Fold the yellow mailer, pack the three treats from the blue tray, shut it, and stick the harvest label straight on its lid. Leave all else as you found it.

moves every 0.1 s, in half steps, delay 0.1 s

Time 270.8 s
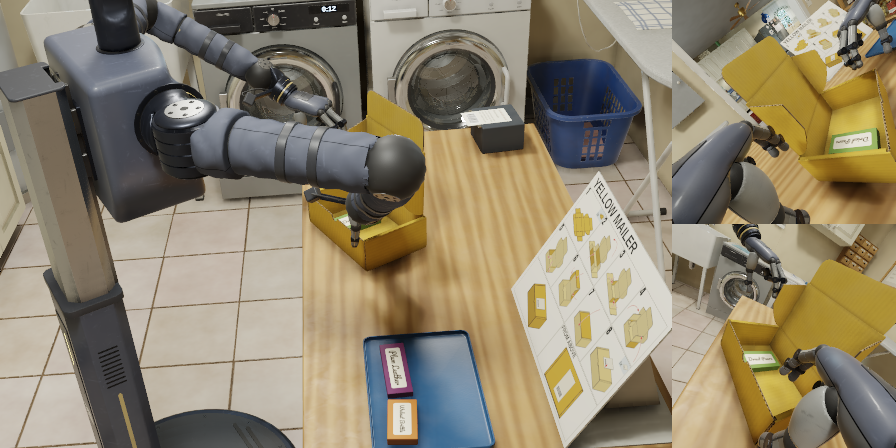C533 R492740620488594532524471593071t515504624i524590625m507590626r490540566l479539559e505653520 L476733698532593483417536543073t515497624i524410626m506409625r490460566l479461560e375658732

R500498460502520509500e469514444
R501498459502522509500e465516445
R501498459501522507500e465512448
R500496460500522506500e463510450
R500496460500520506500e462510454
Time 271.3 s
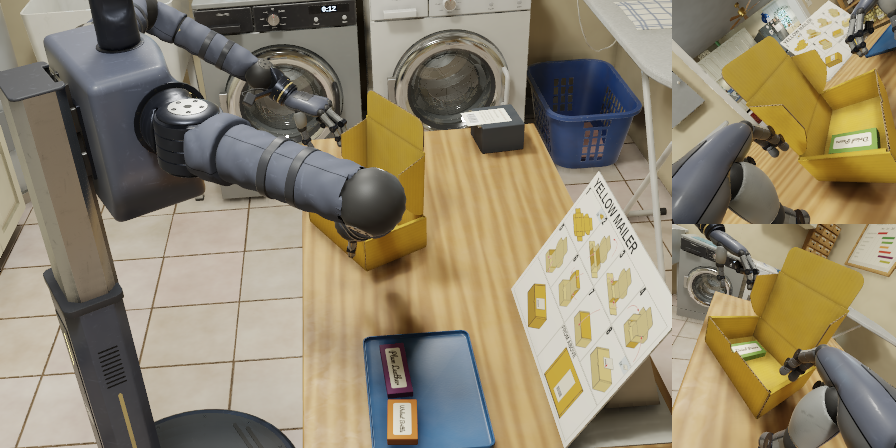C533 R493739608488592538546472584071t515504624i524590625m507590626r490540566l479539559e496656504 L476733698532593483417536543073t515497624i524410626m506409625r490460566l479461560e375658732

R501498459501520507500e462506457
R501498456500522506500e459504456
R501498456498522504500e460502461
R501500456497522505500e461500465
R503500455497522505500e464494468
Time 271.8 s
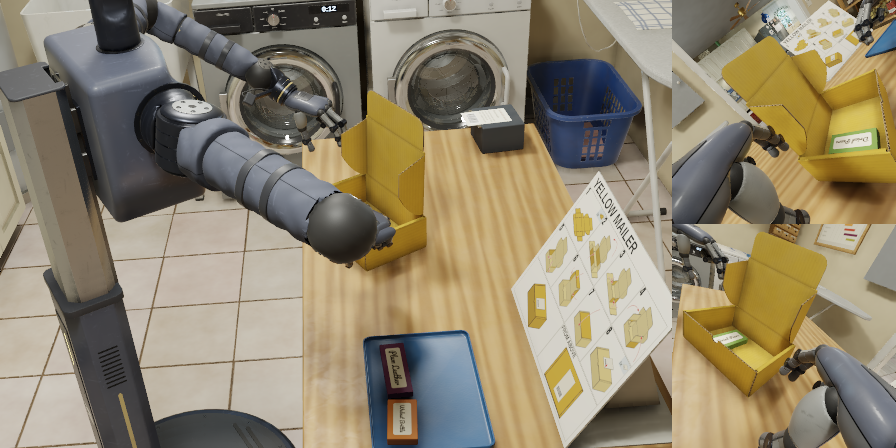C533 R493738598491591539562474574071t515504624i524590625m507590626r490540566l479539559e485658492 L476733698532593483417536543073t515497624i524410626m506409625r490460566l479461560e375658732

R503500455496522504500
R504502454494522502500
R504502451494520502500
R506502452494520502500
R506502452491520502500
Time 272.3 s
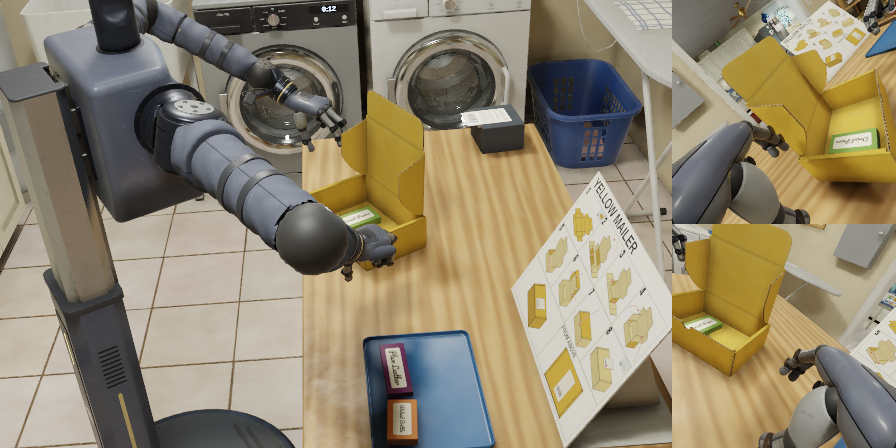C533 R495739584496593537578480559071t515504624i524590625m507590626r490540566l479539559e475655484 L476733698532593483417536543073t515497624i524410626m506409625r490460566l479461560e375658732

R504504451491520502500
R506502452491520502500
R506502452490520501500
R506502452490518501500
R506504449490516501500
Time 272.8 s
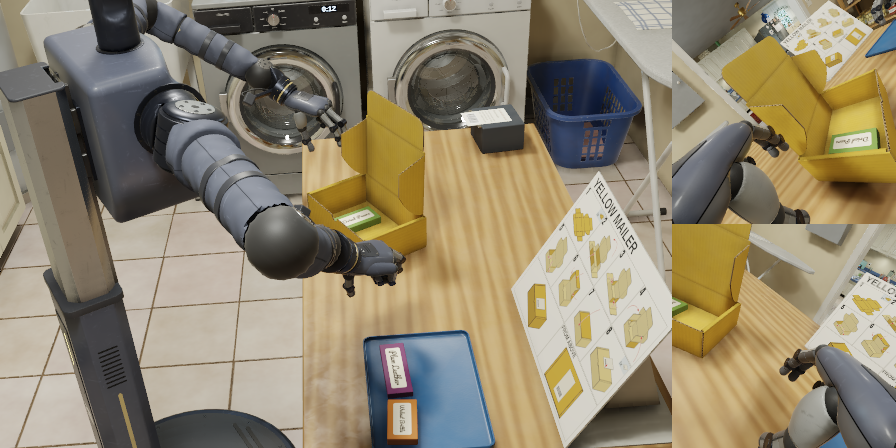C533 R496739571500595531588485546071t515504624i524590625m507590626r490540566l479539559e466652478 L476733698532593483417536543073t515497624i524410626m506409625r490460566l479461560e375658732

R506504452487516501500
R506502449486518499500
R510502433482522500500
R511504413477526501500
R512506404474528501500
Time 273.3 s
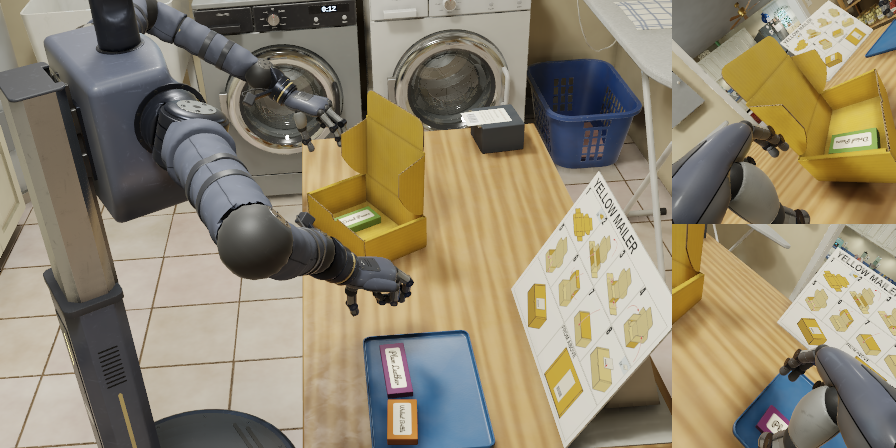C533 R498740557504598519594490532071t515504624i524590625m507590626r490540566l479539559e458648475 L476733698532593483417536543073t515497624i524410626m506409625r490460566l479461560e375658732

R513506403472526501500
R514506405470524502500
R513506406470524502500
R514506407470522502500e489496499
R514506413470520502500e493500498
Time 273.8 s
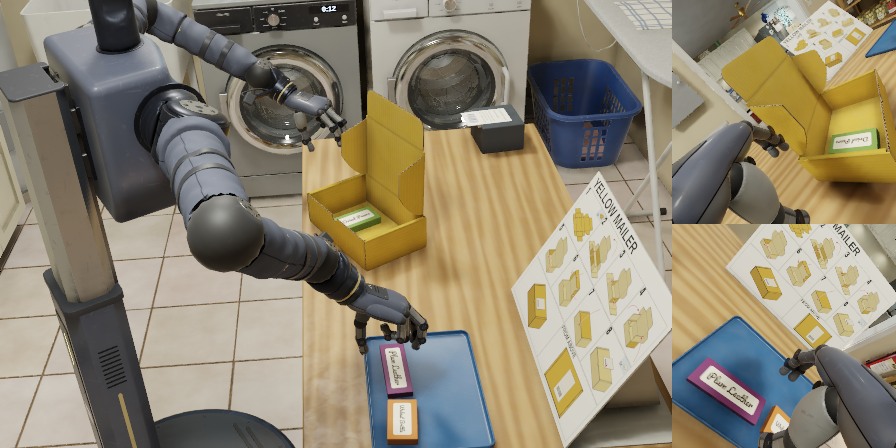C533 R502742527504599490600497507071t515504624i524590625m507590626r490540566l479539559e450643473 L476733698532593483417536543073t515497624i524410626m506409625r490460566l479461560e375658732

R513504424473518503500
R509504441477514504500
R505502466487508503500
hold
hold
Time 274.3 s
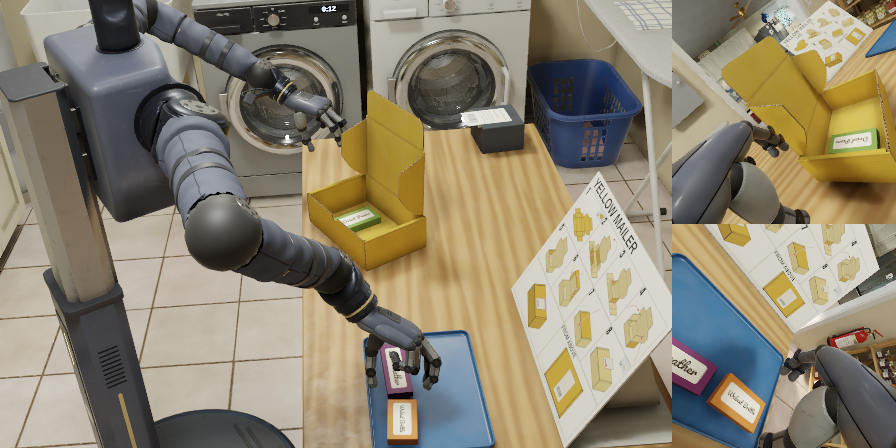C533 R505743508498595469600500493071t515504624i524590625m507590626r490540566l479539559e450643473 L476733698532593483417536543073t515497624i524410626m506409625r490460566l479461560e375658732

hold
R504526502i500499500m500499500
R508552501
R510566499500502500500
R507568499
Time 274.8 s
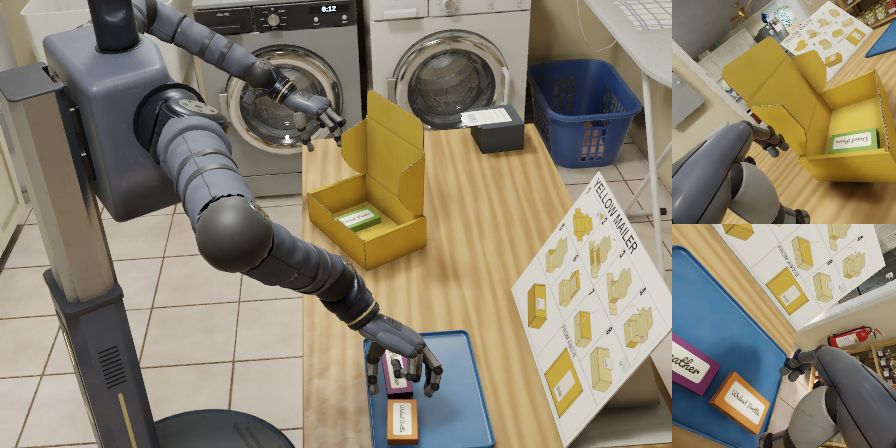C533 R505748508498595469600500493071t515504624i524589625m507590626r490540566l479539559e455645474 L476733698532593483417536543073t515497624i524410626m506409625r490460566l479461560e375658732

R503560500
R501546501
R500532500
R500520500
R500510500
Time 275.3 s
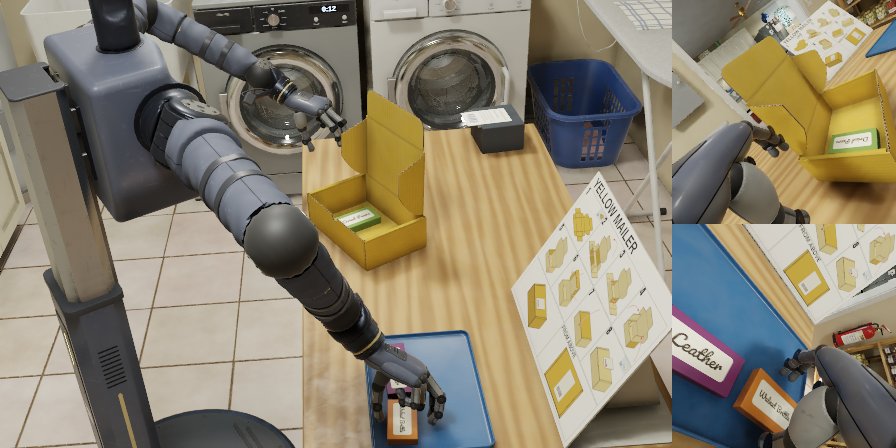C533 R507762508497595469600500492071t515504624i524589625m507590626r490540566l479539559e467652479 L476733698532593483417536543073t515497624i524410626m506409625r490460566l479461560e375658732

hold
hold
hold
Rt500505500i501495500m500496500
Ri501494500m500495500
Rt500505500m500495500
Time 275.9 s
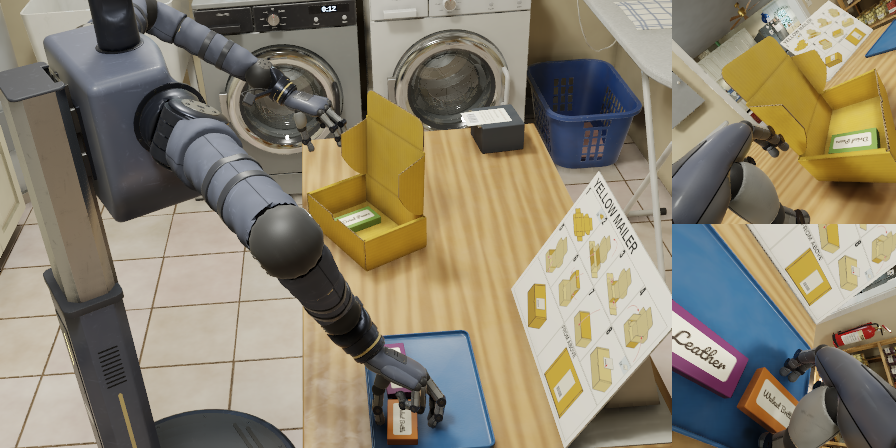C533 R507764508498595469600499492069t515505624i523589625m507589626r490540566l479539559e469653480 L476733698532593483417536543073t515497624i524410626m506409625r490460566l479461560e375658732

Rt500505500i500494500m500495500
Rt500505500i500494500m500495500
Rt500505500i500494501m500495500
Rt500504500i500494501m500495500
Rt500504500m500494500
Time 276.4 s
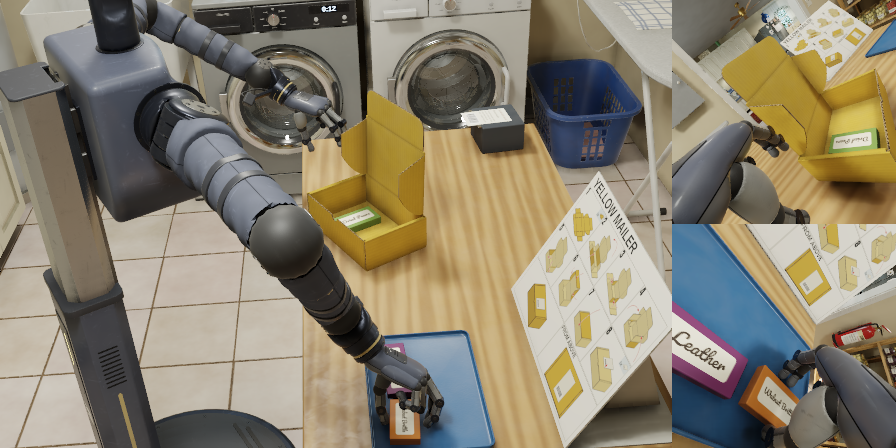C533 R507764508498595469600499492055t515512624i523584625m506580626r490540566l479539559e469653480 L476733699532593483417536543073t515497624i524410626m506409625r490460566l479461560e375658732

Rt500504500m500494500
Rt500499500m500499500
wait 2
Ri501501499m500498499
Rt500507499i500498499m500495498
Rt500514498i500494499m500493498r500500497l500500497
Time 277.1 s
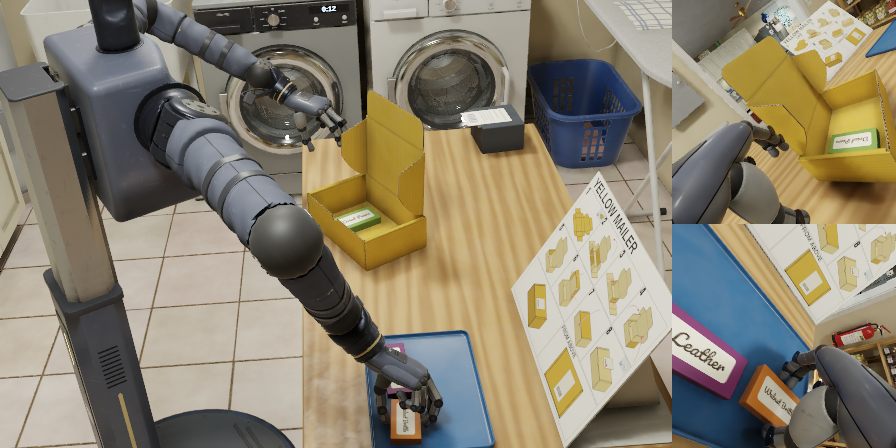C533 R507764508498595469600499492052t515513624i523582625m506576625r490540566l479539559e468653480 L476733699532593483417536543073t515497624i524410626m506409625r490460566l479461560e375658732

Rt501518498i500491500m500491498
Rr500500497
Rt500516498i500493500m499487497r500500497l501501498
R497502500m499486496l501501498
Rr500500497l501501498
Rt499516497m500486497r500500497l500500498
hold
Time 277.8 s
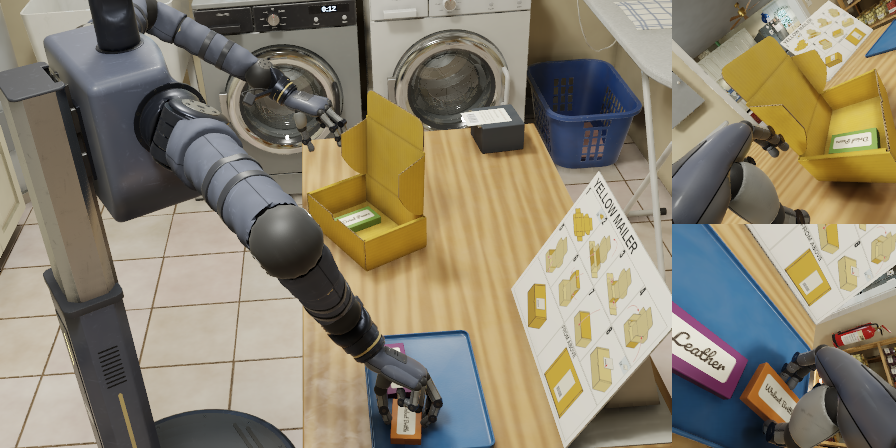C533 R507764508498595469600499492045t516517624i523578625m506576625r490540560l479540555e468653480 L476733698532593483417536543073t515497624i524410626m506409625r490460566l479461560e375658732

Rm500487497r500501498l500500498
hold
R497498500
R497488500t499517497i500495499r499501499l500501499
R500474500
R500458500
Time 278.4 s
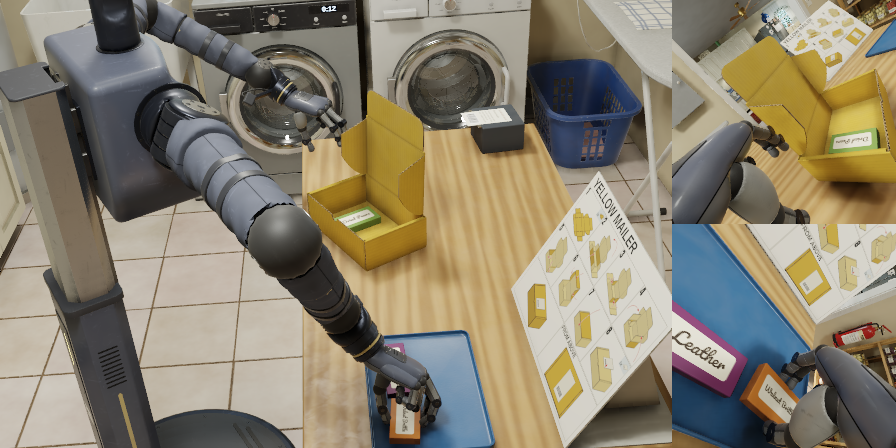C533 R506763508498595469600500492045t516516624i523577625m506576626r490541557l479541552e467652479 L476733698532593483417536543073t515497624i524410626m506409625r490460566l479461560e375658732

R499448499r500501499
R500464500
hold
hold
R501500499
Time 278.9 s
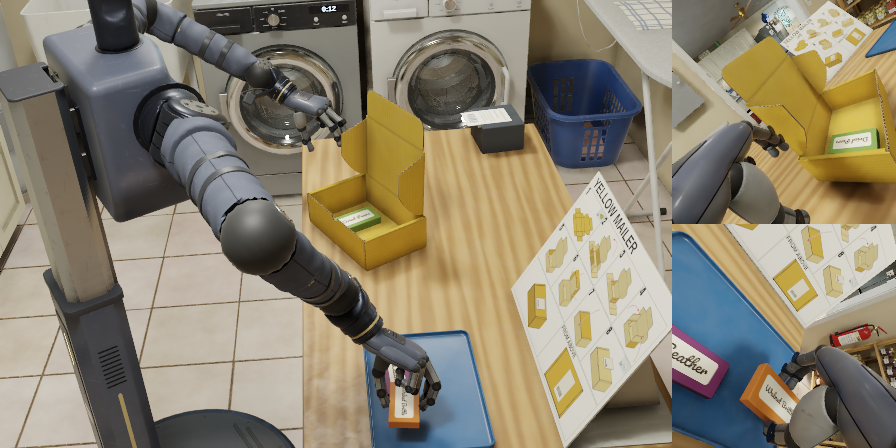C533 R506754508498595469600500492045t515517624i523577625m506576626r490542556l478541551e460648476 L476733698532593483417536543073t515497624i524410626m506409625r490460566l479461560e375658732

R500498503500498500500
R497494524500488500500
R496490549500478500500
R496488568500470500500
R497486575500466500500
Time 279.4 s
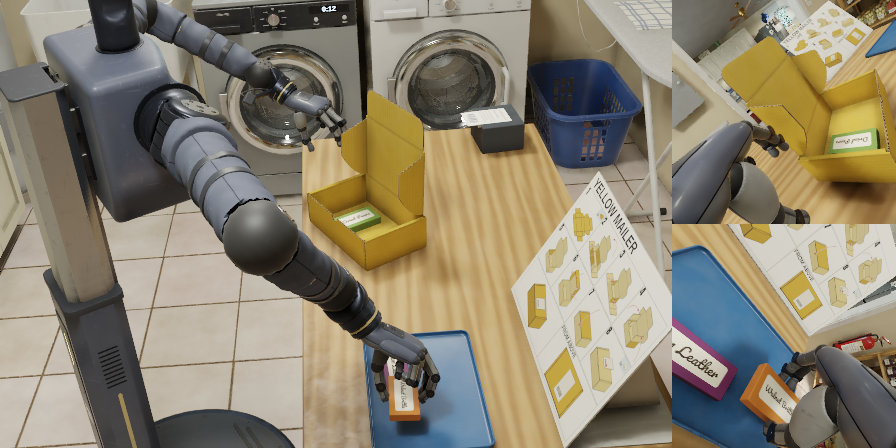C533 R506753514500595469600500501045t515517624i523577625m506576626r490542556l478541551e461648476 L476733698532593483417536543073t515497624i524410626m506409625r490460566l479461560e375658732

R495484579500464500500
R495484579500464500500
R495484579500464500500
R497484578500464500500
R495484579500464500500
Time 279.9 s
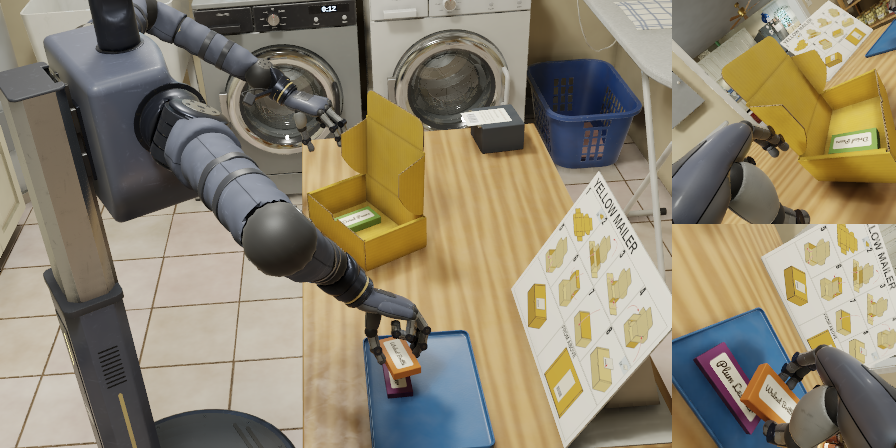C533 R506749533509595470595500530045t515517624i523577625m506576626r490542556l478541551e467651479 L476733698532593483417536543073t515497624i524410626m506409625r490460566l479461560e375658732

R495486579500464500500
R497484578503464500500
R497484578501464501500
R497484578500464500500
R495484579500464500500
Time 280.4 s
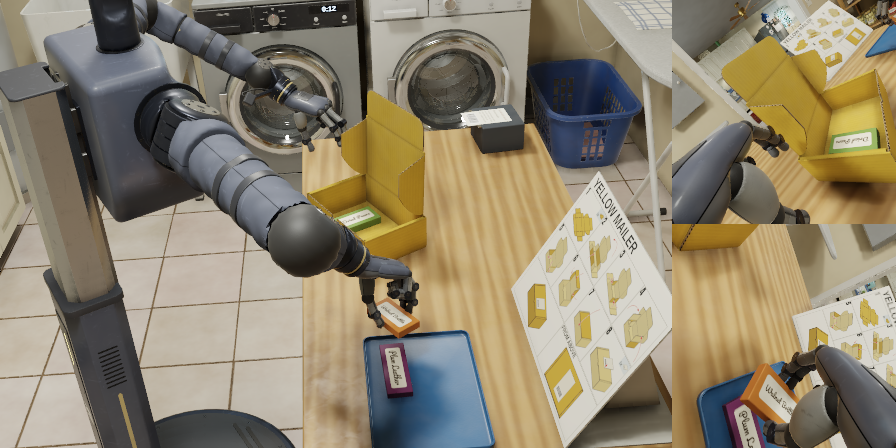C533 R505745556519595476578501563045t515517624i523577625m506576626r490542556l478541551e475656484 L476733698532593483417536543073t515497624i524410626m506409625r490460566l479461560e375658732

R497484578501464499500
R497486578500464500500
R497490578501464501500e541512541
R497494578501464501500
R497496578500464500500
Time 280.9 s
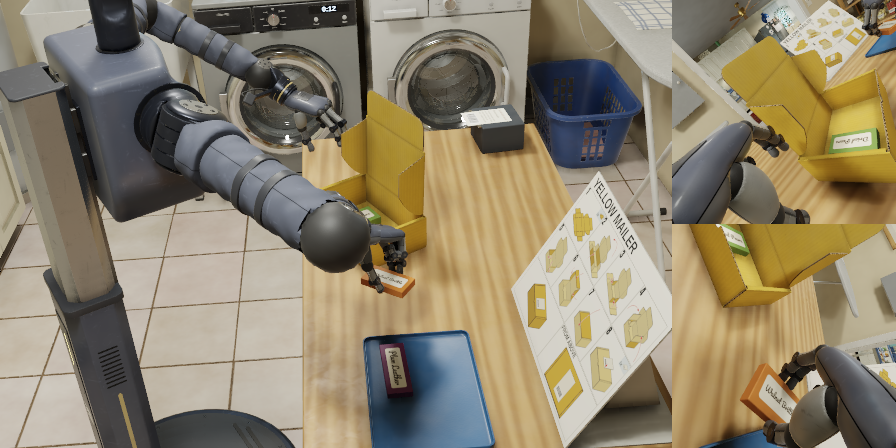C533 R504741576526595482555501584045t515517624i523577625m506576626r490542556l478541551e485660492 L476733698532593483417536543073t515497624i524410626m506409625r490460566l479461560e375658732

R497498578500464500500
R497500578503464500500
R497500575503466500500
R497498575500464500500e540498561
R497500578500464500500e541494568
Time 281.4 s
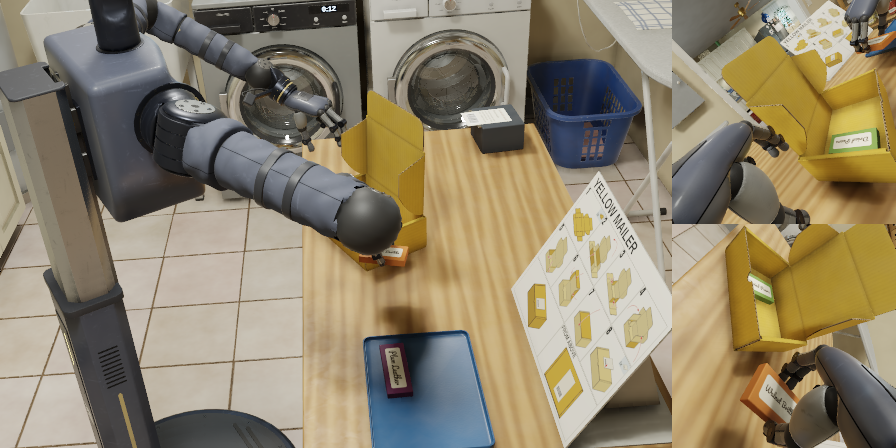C533 R503741600530595494520500598045t515517624i523577625m506576626r490542556l478541551e496663506 L476733698532593483417536543073t515497624i524410626m506409625r490460566l479461560e375658732

R498500579500464500500e539490565
R497500578500464500500e535486570
R498498576501464501500e532480573
R497498575501464501500e531470580
R498500576500464500500e529460590
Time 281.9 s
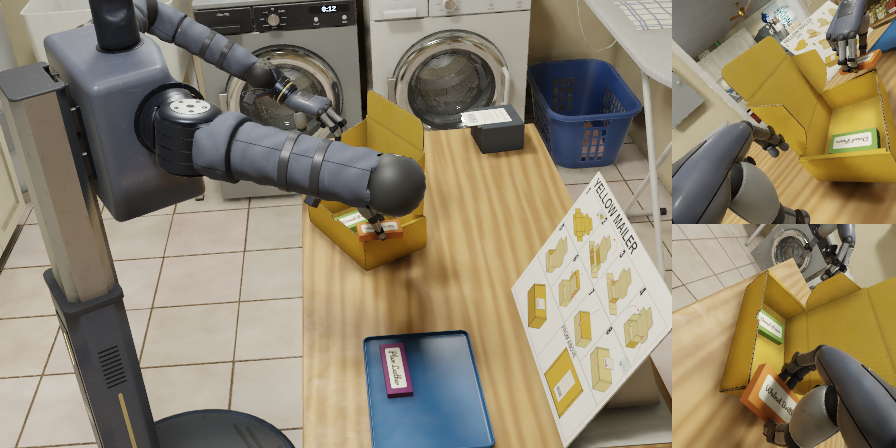C533 R502741622530595504486501599045t515517624i523577625m506576626r490542556l478541551e506660525 L476733699532593483417536543073t515497624i524410626m506409625r490460566l479461560e375658732

R498500576500466500500e522456598
R496498568500470500500e514450594 Le500498500
R497498556500474500500e506450588
R499498544501478501500e500458575
R501498534503484500500e496466559
